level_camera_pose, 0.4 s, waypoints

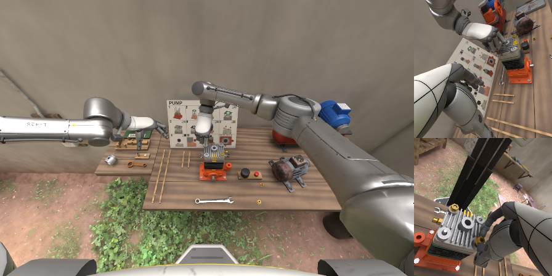R -3 558 456, 1 100 0, -28 0 -96, 3, tips 18 38 122, 23 64 124, 7 49 68, -11 46 60. L -231 501 414, 0 100 0, -79 0 -62, 104, tips 9 10 133, 25 -111 135, 7 -113 136, -11 -113 132. Base. Head 0 49. Camera 780, 0 75 66, 100 0 0
R499639364501600500472500404003t500500500i500500500m500500500r500500500 L442625353500600500421500438104t500500500i500500500m500500500r500500500 B500500500 E500500

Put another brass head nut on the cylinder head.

R500640364500600500408500460000t506520492i499481489m500499501r500499501 L442625353500600500421500438103t500499500i500499500
